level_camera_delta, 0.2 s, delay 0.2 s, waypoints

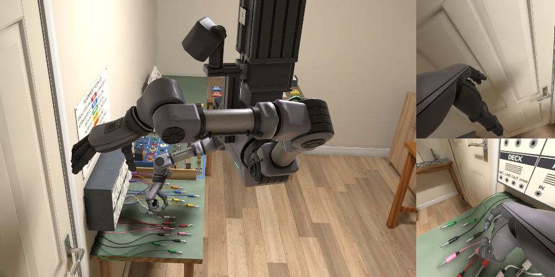R -170 1202 1533, 46 81 -37, -79 17 -59, 6, tips 16 31 108, 22 61 109, 5 43 74, -11 40 66, -27 37 60. L -209 483 780, -17 98 14, 98 16 8, 96, tips 15 12 123, 26 -105 124, 5 -106 125, -16 -106 122, -40 -102 103. Base. Camera 2103, 2 47 88, 100 -4 0

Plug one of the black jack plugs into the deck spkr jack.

R500517489507470524499t500499500i500501500m500500499r500500499l499500500 L500499500500499500500 B500501500
